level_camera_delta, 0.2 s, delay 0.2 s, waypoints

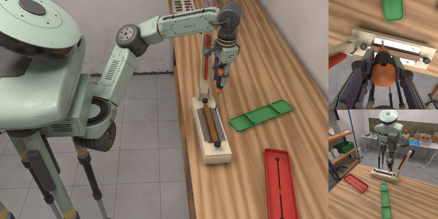R 204 645 867, 0 100 0, 31 0 -95, 31. Base. Camera 889, -1 68 73, 100 1 0

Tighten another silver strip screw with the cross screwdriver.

R500500503500443500491 B500500500
